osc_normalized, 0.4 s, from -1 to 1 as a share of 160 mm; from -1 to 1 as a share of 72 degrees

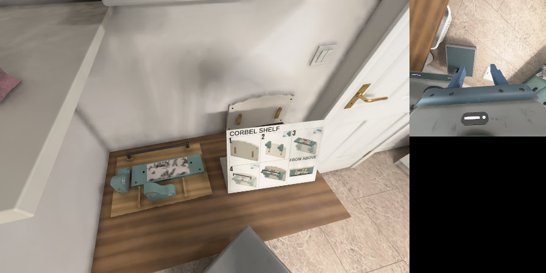R 354 -204 310, 2 -2 -100, 21 -98 2, 58. Base. Head 50 50. Camera -27 208 761, 41 49 -77, 76 -65 0

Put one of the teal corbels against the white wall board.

[-0.041, 0.723, -0.087, -0.010, -0.009, 0.237, -0.06, 0.000, 0.000, 0.000, 0.000, 0.000]
